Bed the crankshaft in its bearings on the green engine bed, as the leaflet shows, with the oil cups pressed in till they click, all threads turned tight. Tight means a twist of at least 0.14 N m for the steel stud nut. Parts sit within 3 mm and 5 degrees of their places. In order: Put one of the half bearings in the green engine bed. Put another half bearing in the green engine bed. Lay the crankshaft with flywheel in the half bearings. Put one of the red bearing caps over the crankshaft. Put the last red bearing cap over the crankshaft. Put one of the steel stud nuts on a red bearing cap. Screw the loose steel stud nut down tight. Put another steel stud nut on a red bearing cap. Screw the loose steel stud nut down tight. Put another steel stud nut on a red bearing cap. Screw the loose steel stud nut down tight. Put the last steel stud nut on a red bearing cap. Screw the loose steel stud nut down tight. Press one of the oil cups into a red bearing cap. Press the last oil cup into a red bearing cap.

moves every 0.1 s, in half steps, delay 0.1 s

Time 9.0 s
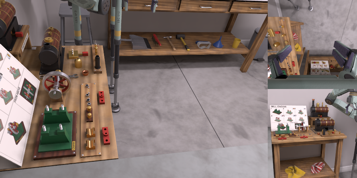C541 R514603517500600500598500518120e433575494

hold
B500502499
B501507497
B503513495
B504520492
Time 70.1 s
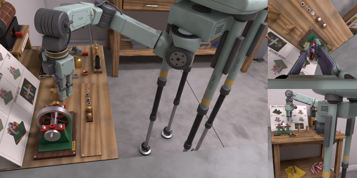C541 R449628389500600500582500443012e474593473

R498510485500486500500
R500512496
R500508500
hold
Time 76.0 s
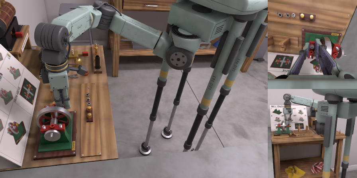C541 R449636385500600500537500407016e473593470

R498502504500398500500
R498500504500418500500
R498500501500454500493
R499500498500518500500
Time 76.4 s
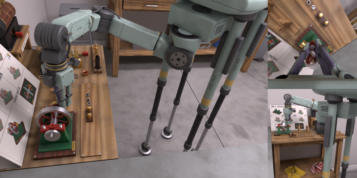C541 R449636386500600500586500448016e472598471

R502500496500574500500
R502500496500602500500
R502500496500606500500
R502500496500582500500
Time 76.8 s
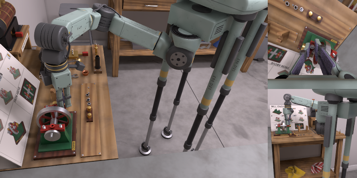C541 R449637386500600500541500409013e473595470

R501500497500548500510
R500500500500482500503
R499500503500424500500
R498500504500396500500
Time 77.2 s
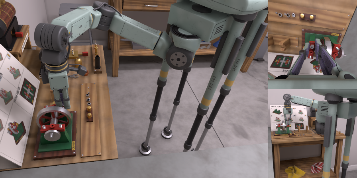C541 R449636385500600500537500407017e473594470

R497500502500396500500
R497500502500418500500
R498502501500454500493
R500500500500518500500
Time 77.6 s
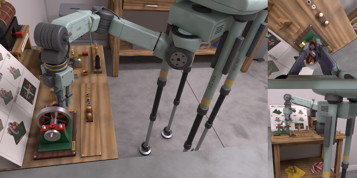C541 R449637386500600500587500450014e472599470

R503500498500576500500
R505500497500604500500
R505500497500606500500
R505500497499582498500
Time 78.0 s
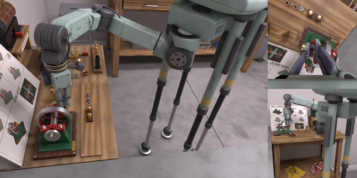C541 R449637386499600500541501409013e473595470

R503500498499548498510
R504500500500484500504
R501500502500426500500
R498500504500398500500
